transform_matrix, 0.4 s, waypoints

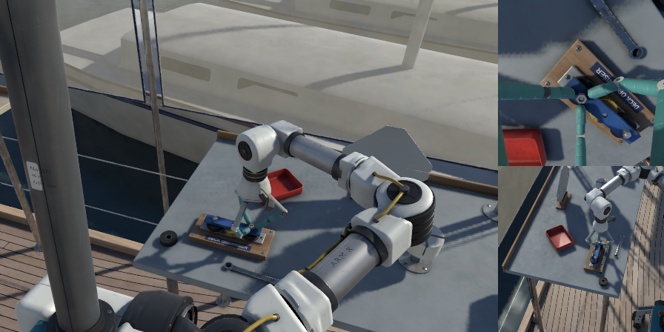R 538 -110 32, 0 0 -100, -21 98 0, 22, tips 0 -17 168, 15 9 167, -15 8 167. Camera -216 -291 855, 77 20 -61, 28 -96 4
matrix: -0.978 -0.209 0.000 0.538 -0.209 0.978 0.001 -0.110 0.000 0.001 -1.000 0.032; gripper: 0.022; thumb: 0.000 -0.017 0.168; index: 0.015 0.009 0.167; middle: -0.015 0.008 0.167

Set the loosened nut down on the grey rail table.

matrix: -0.976 -0.219 -0.001 0.539 -0.219 0.976 0.003 -0.110 0.001 0.003 -1.000 0.032; gripper: 0.013; thumb: 0.000 -0.012 0.168; index: 0.011 0.006 0.167; middle: -0.011 0.006 0.167
